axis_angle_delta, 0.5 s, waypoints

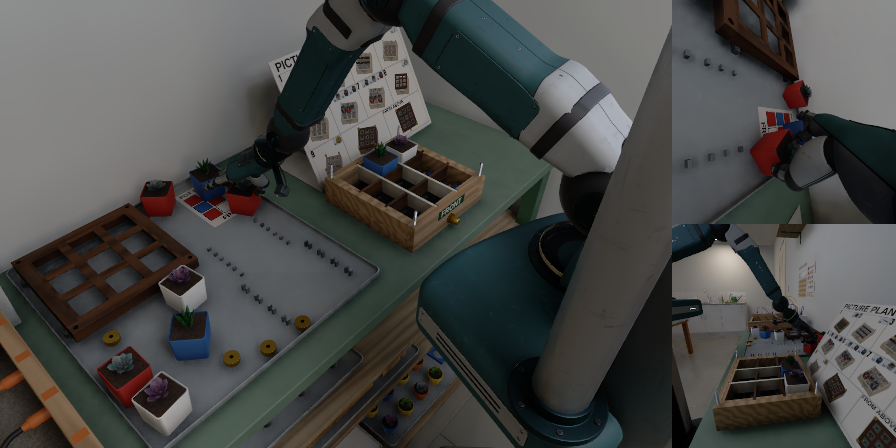R 670 218 56, 31 -30 -90, 62 78 -4, 70, tips 16 41 122, 27 143 97, 4 108 125. Base. Camera -211 479 730, 68 -35 -65, -46 -89 -1

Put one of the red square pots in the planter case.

position: -0.4 0.7 -0.1; rotation: 0.55 0.33 -0.77 25.8; gripper: 5.5; thumb: 0.0 0.5 -0.2; index: 0.0 0.0 0.0; middle: 0.1 -0.7 0.1
base: 0.0 0.0 0.0
